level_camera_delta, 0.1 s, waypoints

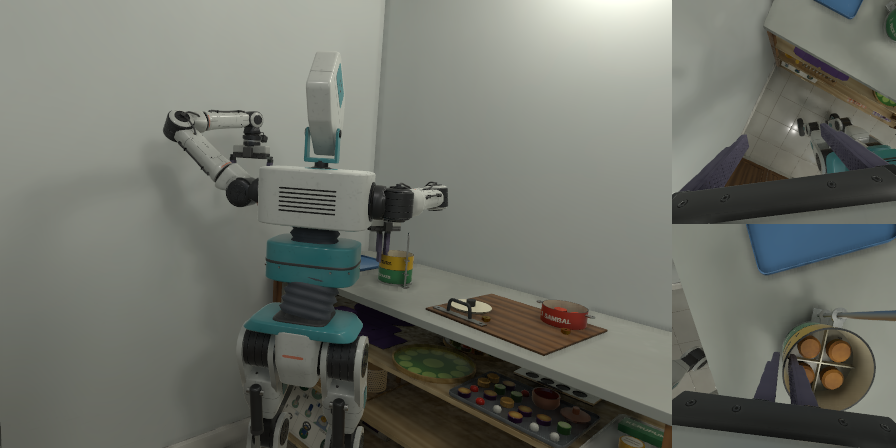R 212 426 1938, 0 100 0, 93 0 36, 16. L -312 164 1819, 0 100 0, 97 0 -23, 128. Base. Camera 527, 1 15 99, 100 -6 0

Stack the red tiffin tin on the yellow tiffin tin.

R501439499500500501500 L501500501
